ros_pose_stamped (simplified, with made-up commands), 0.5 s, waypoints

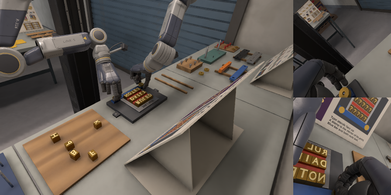R 315 -80 895, 9 -2 -100, 93 -35 9, 0, tips 23 52 118, 23 59 125, 6 60 123, -10 43 56, -22 42 51. L 317 75 889, -9 1 -100, 98 -15 -9, 30, tips 15 -24 125, 24 -70 125, 7 -69 125, -10 -40 66, -22 -39 59. Base. Camera 771 -429 1305, -52 62 -59, 75 66 5
right_pose: {position: {x: 0.3147, y: -0.0802, z: 0.8947}, orientation: {x: 0.821, y: 0.568, z: 0.034, w: 0.034}}
right_gripper: {position: 0.0000}
right_thumb: {thumb_x: 0.0232, thumb_y: 0.0523, thumb_z: 0.1181}
right_index: {index_x: 0.0229, index_y: 0.0595, index_z: 0.1252}
right_middle: {middle_x: 0.0060, middle_y: 0.0596, middle_z: 0.1231}
right_ring: {ring_x: -0.0098, ring_y: 0.0425, ring_z: 0.0562}
right_little: {little_x: -0.0221, little_y: 0.0417, little_z: 0.0511}
left_pose: {position: {x: 0.3173, y: 0.0748, z: 0.8895}, orientation: {x: -0.758, y: -0.650, z: 0.029, w: 0.035}}
left_gripper: {position: 0.0301}
left_thumb: {thumb_x: 0.0149, thumb_y: -0.0245, thumb_z: 0.1245}
left_index: {index_x: 0.0241, index_y: -0.0698, index_z: 0.1252}
left_middle: {middle_x: 0.0067, middle_y: -0.0693, middle_z: 0.1250}
left_ring: {ring_x: -0.0100, ring_y: -0.0404, ring_z: 0.0660}
left_little: {little_x: -0.0216, little_y: -0.0387, little_z: 0.0592}
base: {forward: 0.0000, left: 0.0000, turn_left: 0.000}

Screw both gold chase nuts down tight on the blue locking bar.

right_pose: {position: {x: 0.3115, y: -0.0790, z: 0.8915}, orientation: {x: 0.820, y: 0.571, z: 0.029, w: 0.031}}
right_gripper: {position: 0.0306}
right_thumb: {thumb_x: 0.0143, thumb_y: 0.0217, thumb_z: 0.1243}
right_index: {index_x: 0.0241, index_y: 0.0693, index_z: 0.1251}
right_middle: {middle_x: 0.0061, middle_y: 0.0698, middle_z: 0.1250}
right_ring: {ring_x: -0.0098, ring_y: 0.0401, ring_z: 0.0648}
right_little: {little_x: -0.0216, little_y: 0.0399, little_z: 0.0569}
left_pose: {position: {x: 0.3170, y: 0.0744, z: 0.8895}, orientation: {x: -0.758, y: -0.650, z: 0.029, w: 0.035}}
left_gripper: {position: 0.0300}
left_thumb: {thumb_x: 0.0147, thumb_y: -0.0245, thumb_z: 0.1246}
left_index: {index_x: 0.0241, index_y: -0.0697, index_z: 0.1252}
left_middle: {middle_x: 0.0067, middle_y: -0.0690, middle_z: 0.1252}
left_ring: {ring_x: -0.0101, ring_y: -0.0405, ring_z: 0.0658}
left_little: {little_x: -0.0210, little_y: -0.0387, little_z: 0.0593}
base: {forward: -0.0001, left: 0.0000, turn_left: 0.000}
